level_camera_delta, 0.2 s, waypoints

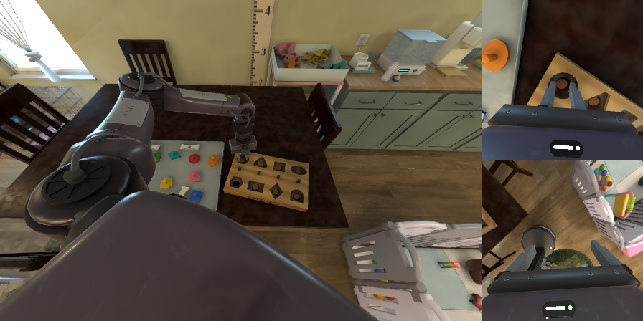R 549 369 4, 0 100 0, 82 0 -57, 110. L 7 625 450, 0 100 0, 97 0 23, 26. Base. Head 35 55. Camera 670, 0 82 57, 100 0 0

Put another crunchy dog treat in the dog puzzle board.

R500500500500500500500 L500486500500500500500 B500500500 E499500
